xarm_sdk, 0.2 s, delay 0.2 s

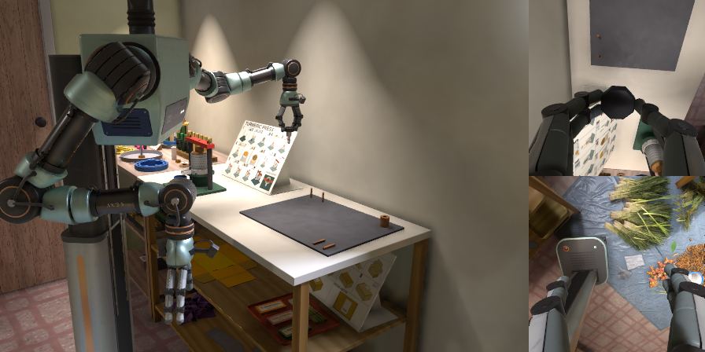R 184 -260 898, 0 -6 -100, 1 -100 6, 126, tips 0 -75 146, 12 74 147, -12 74 147. L 415 685 1127, 1 0 -100, -75 -66 0, 41, tips 0 31 145, 12 -27 146, -12 -26 147. Base. Camera 407 -1133 1426, -5 96 -27, 100 5 1
right.set_servo_cartesian([184.0, -259.9, 897.7, 176.4, -0.1, 0.6])
right.set_gripper_position(850)
right.move_thumb(0.0, -74.9, 145.6)
right.move_index(11.5, 73.7, 146.7)
right.move_middle(-11.5, 73.7, 146.7)
left.set_servo_cartesian([414.9, 684.9, 1127.1, -179.8, -0.2, -48.7])
left.set_gripper_position(273)
left.move_thumb(0.0, 31.4, 145.2)
left.move_index(11.5, -26.7, 146.4)
left.move_middle(-11.5, -25.8, 146.6)
base.move(0.0, 0.0, 0.0)

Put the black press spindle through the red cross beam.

right.set_servo_cartesian([185.2, -260.7, 897.2, 176.5, -0.2, 0.6])
right.move_index(11.5, 73.6, 146.8)
right.move_middle(-11.5, 73.6, 146.8)
left.set_servo_cartesian([416.3, 683.7, 1127.4, -179.8, -0.1, -48.7])
left.set_gripper_position(176)
left.move_thumb(0.0, 15.6, 140.6)
left.move_index(11.5, -12.8, 142.5)
left.move_middle(-11.5, -11.9, 142.6)
base.move(2.4, 1.8, 2.8)
